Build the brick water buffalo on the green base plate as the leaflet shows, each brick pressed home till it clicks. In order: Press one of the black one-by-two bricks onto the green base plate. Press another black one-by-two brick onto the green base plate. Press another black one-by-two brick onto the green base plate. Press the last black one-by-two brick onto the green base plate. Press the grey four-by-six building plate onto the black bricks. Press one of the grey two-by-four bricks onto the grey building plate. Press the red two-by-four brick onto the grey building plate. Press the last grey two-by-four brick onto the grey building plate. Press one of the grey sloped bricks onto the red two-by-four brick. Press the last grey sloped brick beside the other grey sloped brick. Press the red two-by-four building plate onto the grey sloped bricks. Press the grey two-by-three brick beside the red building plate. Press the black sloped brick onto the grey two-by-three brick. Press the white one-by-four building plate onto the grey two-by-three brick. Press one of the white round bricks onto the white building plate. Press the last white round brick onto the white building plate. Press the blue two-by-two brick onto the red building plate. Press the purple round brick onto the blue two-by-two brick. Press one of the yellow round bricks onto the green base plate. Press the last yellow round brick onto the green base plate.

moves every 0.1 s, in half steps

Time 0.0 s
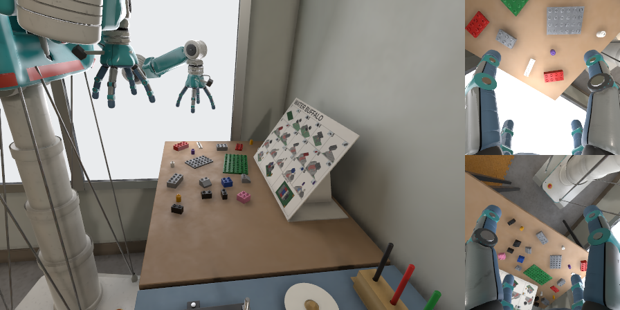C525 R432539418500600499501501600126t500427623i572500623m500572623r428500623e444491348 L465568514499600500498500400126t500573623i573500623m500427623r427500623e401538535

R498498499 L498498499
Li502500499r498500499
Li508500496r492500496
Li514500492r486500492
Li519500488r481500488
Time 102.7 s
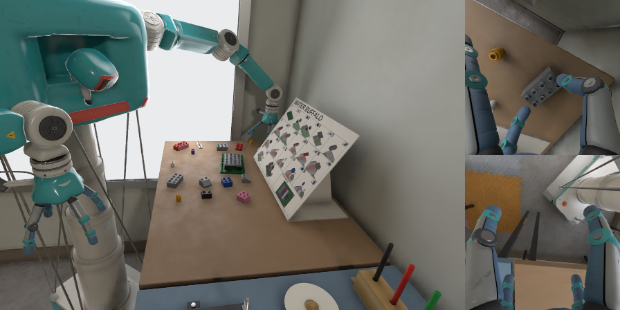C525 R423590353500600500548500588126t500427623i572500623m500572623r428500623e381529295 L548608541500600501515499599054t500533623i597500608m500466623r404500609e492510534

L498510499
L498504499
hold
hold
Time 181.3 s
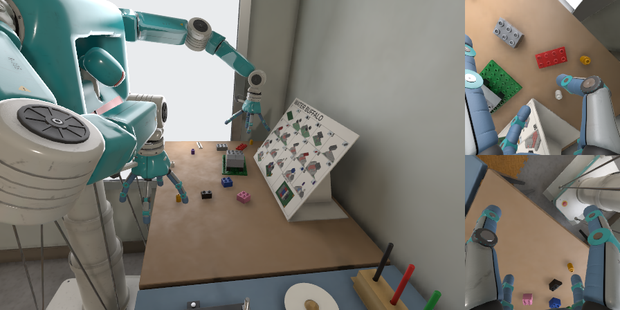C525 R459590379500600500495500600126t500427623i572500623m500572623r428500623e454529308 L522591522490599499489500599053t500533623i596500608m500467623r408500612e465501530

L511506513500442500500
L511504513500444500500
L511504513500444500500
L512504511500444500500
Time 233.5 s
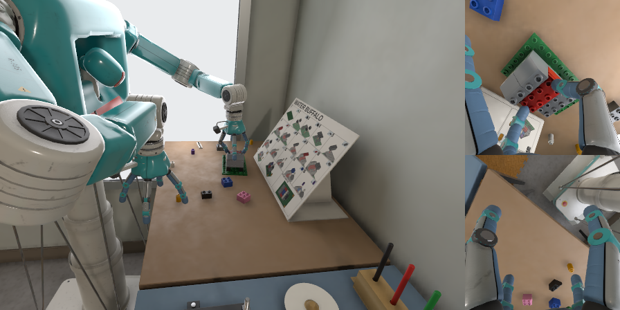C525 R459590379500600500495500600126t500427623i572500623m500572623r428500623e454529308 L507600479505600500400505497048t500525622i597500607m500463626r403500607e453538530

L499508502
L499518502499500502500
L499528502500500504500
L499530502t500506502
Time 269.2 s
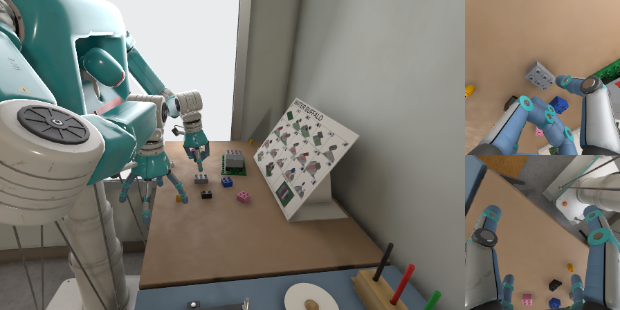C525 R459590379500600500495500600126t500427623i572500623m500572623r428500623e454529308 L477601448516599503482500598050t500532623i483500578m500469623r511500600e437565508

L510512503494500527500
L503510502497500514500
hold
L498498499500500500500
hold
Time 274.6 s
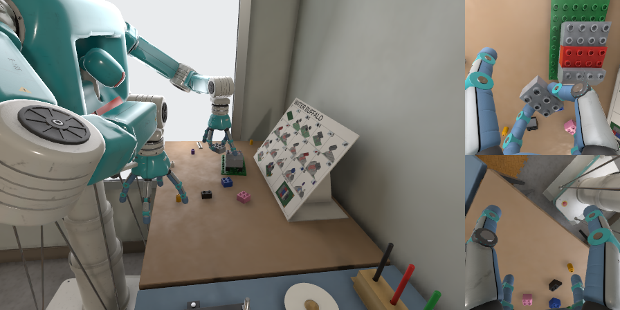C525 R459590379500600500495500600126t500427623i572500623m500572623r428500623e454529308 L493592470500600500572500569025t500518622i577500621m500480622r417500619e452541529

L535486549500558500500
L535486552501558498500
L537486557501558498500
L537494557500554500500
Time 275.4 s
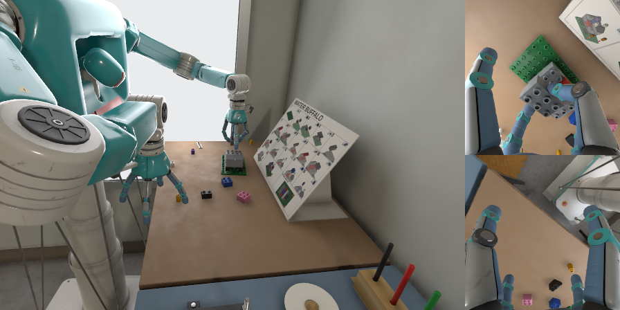C525 R459590379500600500495500600126t500427623i572500623m500572623r428500623e454529308 L507594489500600500600500505025t500518622i576500621m500480622r416500618e453532537

hold
hold
L498498499500500500500
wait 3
Li507500497m500541465r493500495
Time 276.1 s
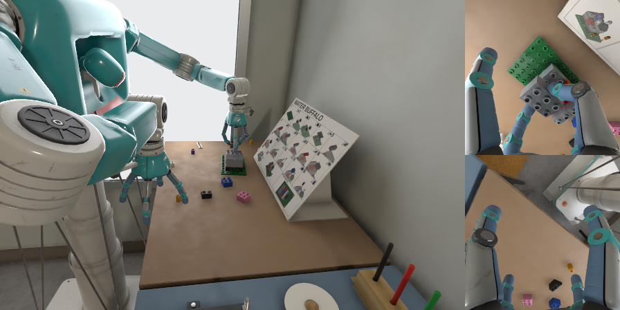C525 R459590379500600500495500600126t500427623i572500623m500572623r428500623e454529308 L507596489500600500600500503025t500518622i577500621m500480622r416500618e453533536

Li517500489
Li517500488r493500495
Li514500489r494500495
Li509500492r494500494
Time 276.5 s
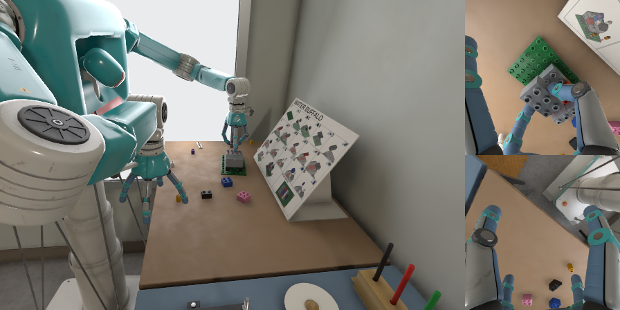C525 R459590379500600500495500600126t500427623i572500623m500572623r428500623e454529308 L507596489500600500600500503025t500518622i594500609m500480622r409500613e453533536

Lr494500494
Li503500498r494500494
Lr494500494
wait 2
L501508503500500504500
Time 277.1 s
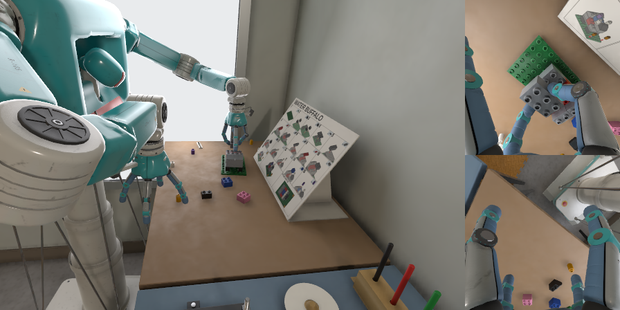C525 R459590379500600500495500600126t500427623i572500623m500572623r428500623e454529308 L507596489500600500600500503025t500518622i599500606m500480622r406500610e453533536

L500518504501500507500
L501520503
L500514500
L498506499
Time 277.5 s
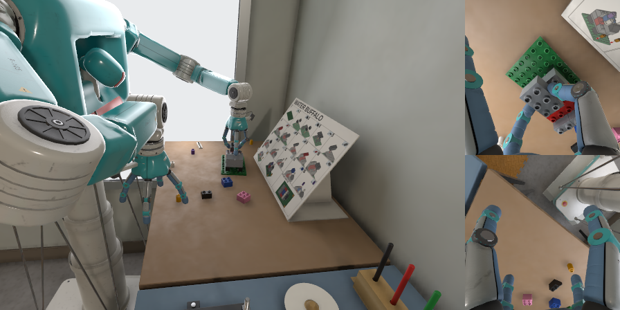C525 R459590379500600500495500600126t500427623i572500623m500572623r428500623e454529308 L507600490497600500600503503025t500518622i598500606m500480622r406500610e453534534

L497500496
L499500497
hold
L497498501
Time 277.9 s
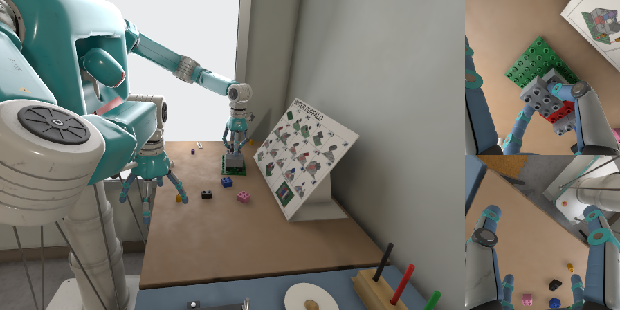C525 R459590379500600500495500600126t500427623i572500623m500572623r428500623e454529308 L507601490497600501600503503025t500518622i598500606m500480622r406500610e453535534

L496498500
L498500499
L502500501
L500502500
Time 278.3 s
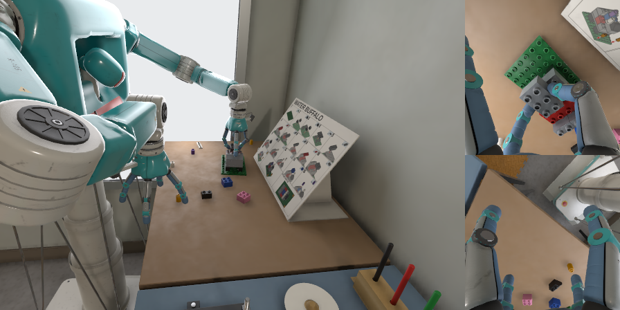C525 R459590379500600500495500600126t500427623i572500623m500572623r428500623e454529308 L507601490497600500600503503025t500518622i598500606m500480622r406500610e453535534

L498506499
L497508501
L497510501
L498510499
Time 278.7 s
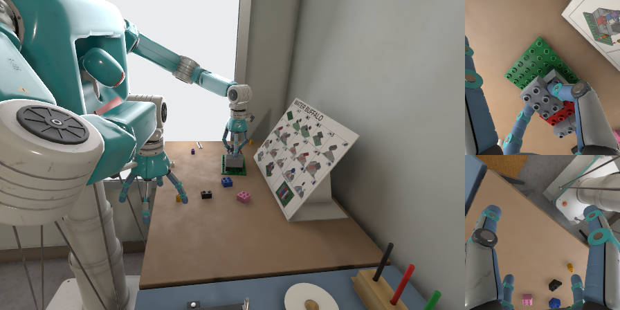C525 R459590379500600500495500600126t500427623i572500623m500572623r428500623e454529308 L507602490497600500600503503025t500518622i598500606m500480622r405500610e453535534

hold
L497502498
L497500498
L498500499
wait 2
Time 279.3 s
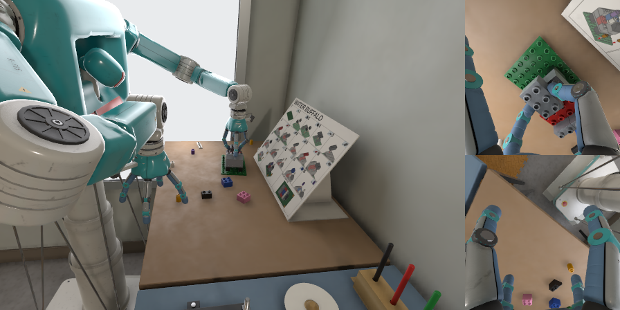C525 R459590379500600500495500600126t500427623i572500623m500572623r428500623e454529308 L507602490497600500600503503025t500518622i598500606m500480622r405500610e453535534

Lt500485492m500525486r497500497
Lt500501500m500501500r499500500
L498498499t500501500m500499500
Lt500502500m500498500
Lt500503500m500497500r501500501
Lm500497500r499500500
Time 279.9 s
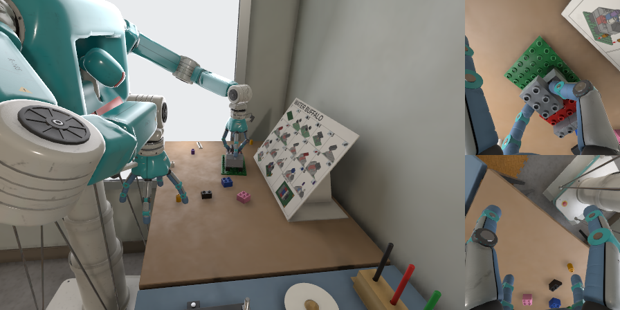C525 R459590379500600500495500600126t500427623i572500623m500572623r428500623e454529308 L507602490497600500600503503031t500521622i598500606m500477623r405500610e453535534

Lt500503500
hold
hold
hold
L498490499t500501500r499500499
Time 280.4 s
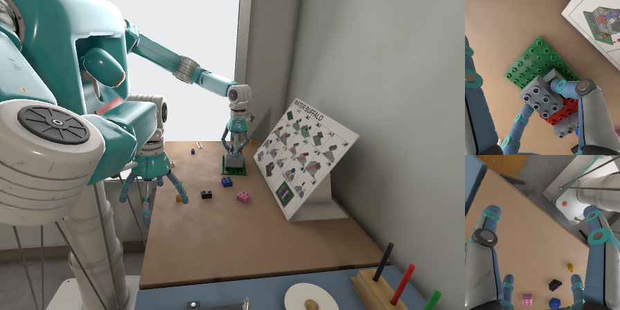C525 R459590379500600500495500600126t500427623i572500623m500572623r428500623e454529308 L507602490497600500600503503036t500524622i598500606m500474623r406500611e453535534

L498476499
L500466500t500501500i499500501r498500498
L500462500t500502501m500499500
L499470493i498500502r497500497
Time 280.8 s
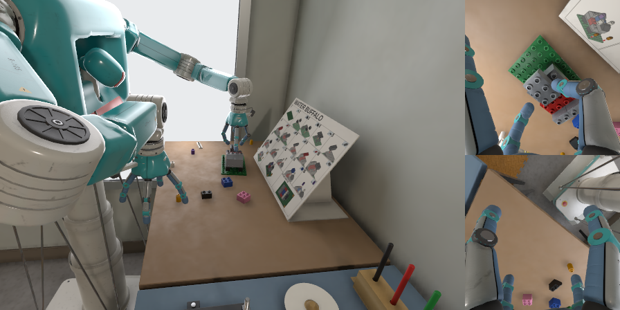C525 R459590379500600500495500600126t500427623i572500623m500572623r428500623e454529308 L507595489497600501600503503038t500525622i598500607m500474623r407500611e454533535

L498484478500500496500
L495494476
L495498488499500497500r498500498
hold
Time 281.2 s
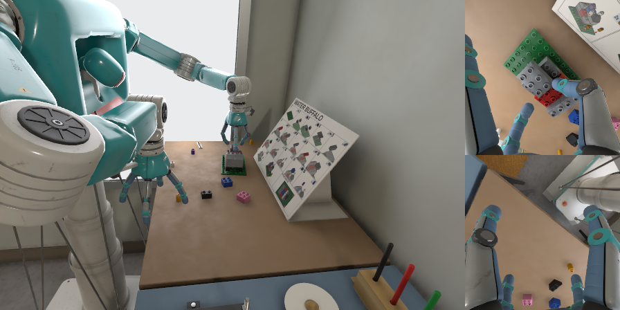C525 R459590379500600500495500600126t500427623i572500623m500572623r428500623e454529308 L507594486499600500600501503039t500526623i596500608m500474623r408500612e454533534

Lr498500498
L500496500r498500498
Lr498500498
Lr498500498
L498496499
hold
Lr496500497
hold
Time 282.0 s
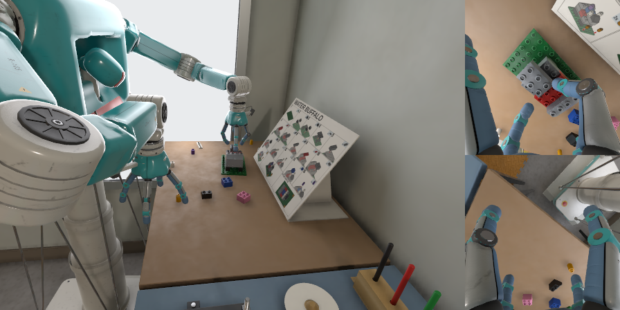C525 R459590379500600500495500600126t500427623i572500623m500572623r428500623e454529308 L507594486499600500600501503039t500526623i596500608m500474623r410500614e454533534

hold
Lt500495500m500505500r496500496
Lr497500497
Lt500495500
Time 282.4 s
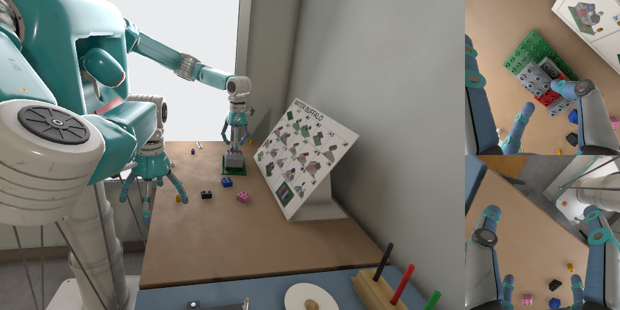C525 R459590379500600500495500600126t500427623i572500623m500572623r428500623e454529308 L507594486499600500600501503033t500523623i596500608m500476623r407500611e454533534

Lt500495500m500505500
Lt500495500m500505500
Lt500495500m500505500
Lt500495500m500505500
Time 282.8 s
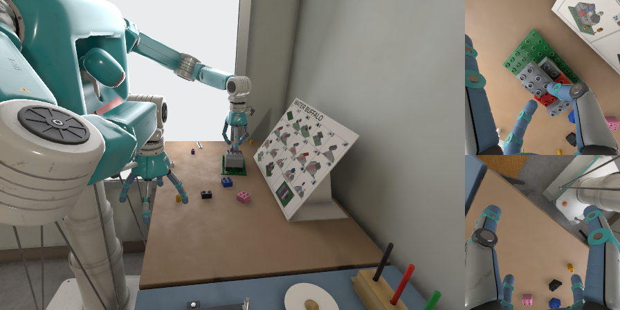C525 R459590379500600500495500600126t500427623i572500623m500572623r428500623e454529308 L507594486499600500600501503022t500517623i596500608m500482623r407500611e454533534

Lt500495500m500505500
Lt500495500m500505500
Lt500495500m500505500
Lt500495500m500505500
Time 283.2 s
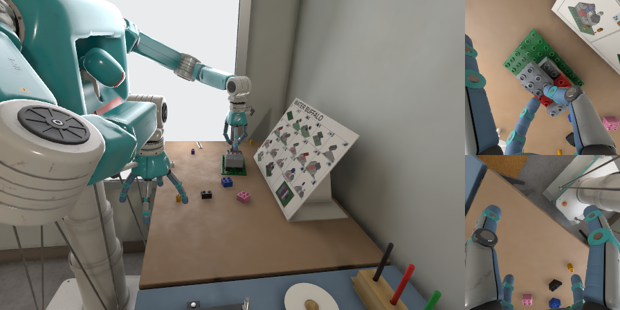C525 R459590379500600500495500600126t500427623i572500623m500572623r428500623e454529308 L507594486499600500600501503011t500511623i596500608m500487623r407500611e454533534

Lt500495500m500506500
Lt500495500m500506500
Lt500495500m500506500
L500504500t500499500m500503499
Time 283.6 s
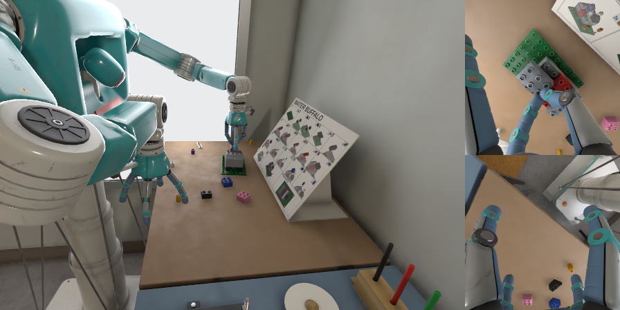C525 R459590379500600500495500600126t500427623i572500623m500572623r428500623e454529308 L507594486499600500600501503000t500505623i596500608m500493624r407500611e454533534

L500516500t500491495i498500501m500514492r498500498
L497522501t500480486i496500503m500529478r500500499
L497520501t500477483i495500504m500531473r504500503
L496520500t500472474i495500504m500539458r504500503
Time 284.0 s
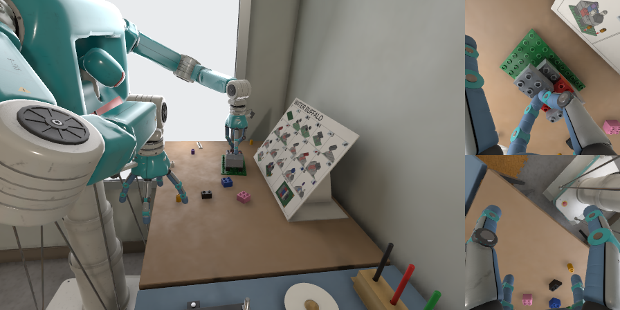C525 R459590379500600500495500600126t500427623i572500623m500572623r428500623e454529308 L508597486500600500600500503000t500502622i593500611m500495623r410500614e454534533

L495522502i495500504r504500503
L495524502i495500504
Lt500474476i494500504r501500500
L493518501i494500504
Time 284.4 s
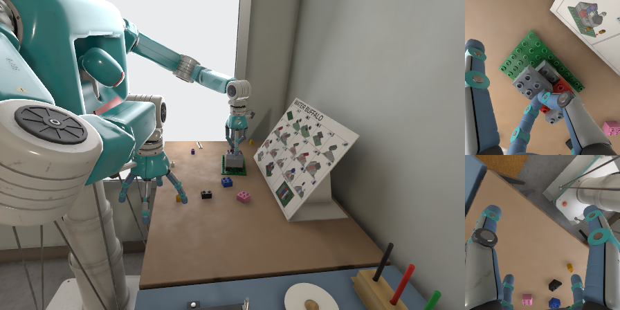C525 R459590379500600500495500600126t500427623i572500623m500572623r428500623e454529308 L508597486501600500600499503000t500501621i587500616m500495623r415500618e454534533

L493510501i494500504
L493498501i494500503r498500499
L493480501i494500503
L496472500
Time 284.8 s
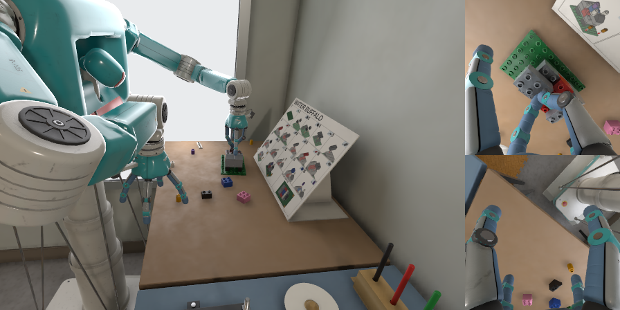C525 R459590379500600500494500600126t500427623i572500623m500572623r428500623e454529308 L507596486499600500600501503000t500500621i580500620m500494623r417500619e454533534

Li496500502m500539457
hold
hold
hold
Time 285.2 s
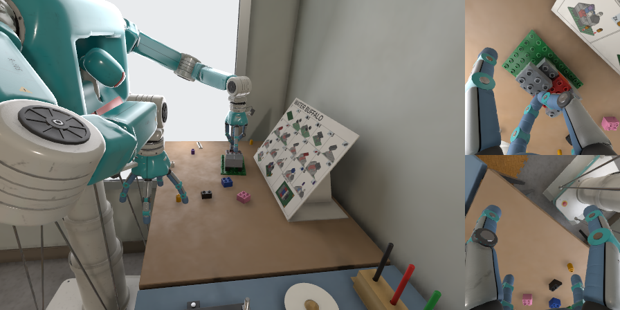C525 R459590379500600500495500600126t500427623i572500623m500572623r428500623e454529308 L507594486499600500600501503000t500500621i576500622m500494623r415500618e454533534

L495478493t500475477m500539458
L491462479t500486487i505500498m500528474r497500498
L482468454500496500500t500510499i512500493m500500494r493500495
L472488427500492500500t500524501i515500490m500478500
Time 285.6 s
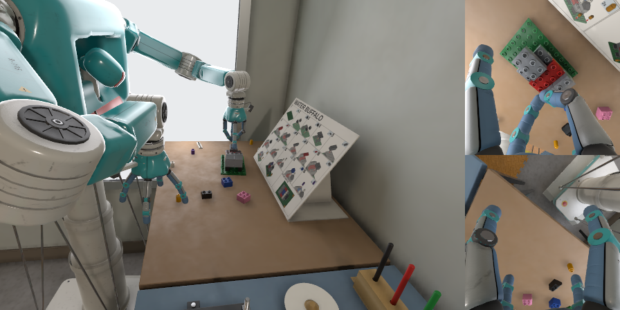C525 R459590379500600500495500600126t500427623i572500623m500572623r428500623e454529308 L505589481500600500600500504000t500504621i581500620m500496621r413500616e456531533

L466502410500490500500t500526502i514500490m500473502r491500492
L465510403500490500500t500520502i510500493m500477504
L463512402500490500500t500510501r494500495
L465512403500488500500t500503501i503500498r494500495
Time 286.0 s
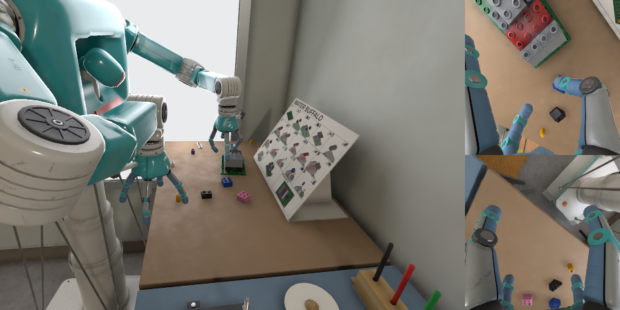C525 R459590379500600500495500600126t500427623i572500623m500572623r428500623e454529308 L497591457500600500599500513046t500530623i596500609m500471623r406500611e459536521

L465514403500488500500m500499500r497500497
L464514404500488500500r498500498
L467512408500490500500t500499500
L467514415500492500500i501500499r497500497
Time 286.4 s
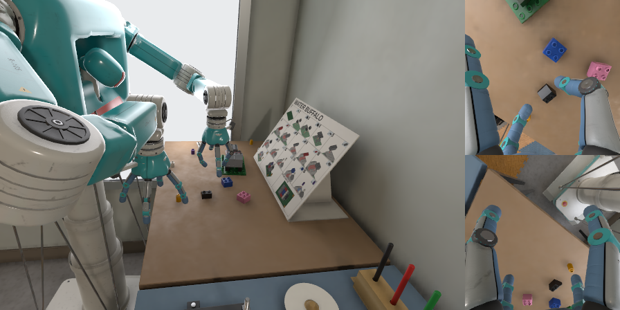C525 R459590379500600500495500600126t500427623i572500623m500572623r428500623e454529308 L490595437499600501598500521046t500530623i595500609m500470623r406500610e461540505

L473520430498492499500t500499500m500501500
L480526445498494499500
L488532468
L493530484500498500500
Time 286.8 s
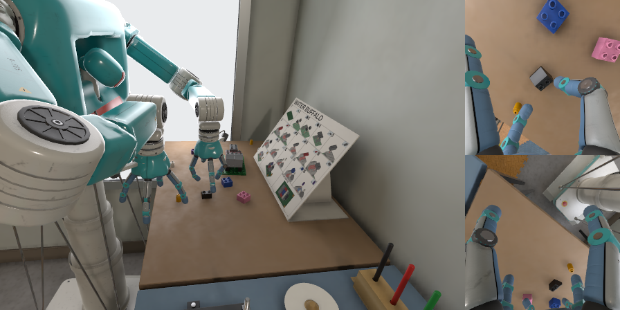C525 R459590379500600500495500600126t500427623i572500623m500572623r428500623e454529308 L486600427500600500597500524045t500529623i595500610m500471623r406500610e459543494

L497518496
L498504499
hold
hold
L497518501
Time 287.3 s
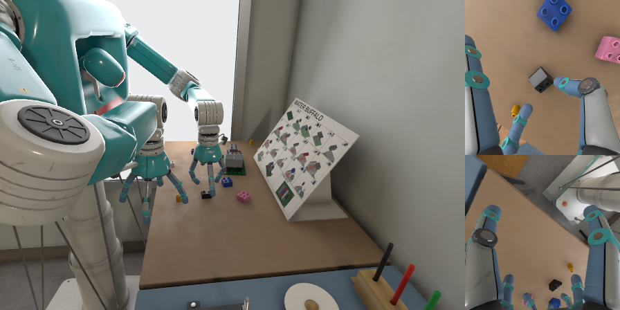C525 R459590379500600500495500600126t500427623i572500623m500572623r428500623e454529308 L486603426500600500597500525045t500529623i595500610m500471623r406500610e458544493

L496540503498502499500
L496544503
L499534502
L498524499
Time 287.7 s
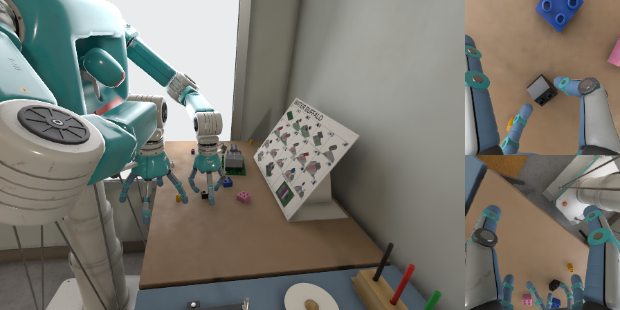C525 R459590379500600500495500600126t500427623i572500623m500572623r428500623e454529308 L486611427500600499597500524045t500529623i595500610m500471623r406500610e456547492

L498516499
L498508499
hold
hold
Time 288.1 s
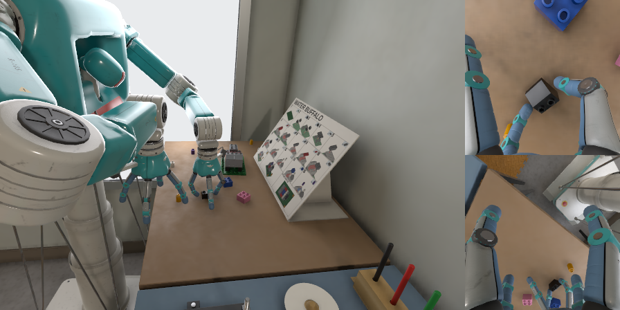C525 R459590379500600500495500600126t500427623i572500623m500572623r428500623e454529308 L486614427500600499597500524045t500529623i595500610m500471623r406500610e455548491

L499496502
hold
Lt500496500m500505500r498500498
Lt500495500
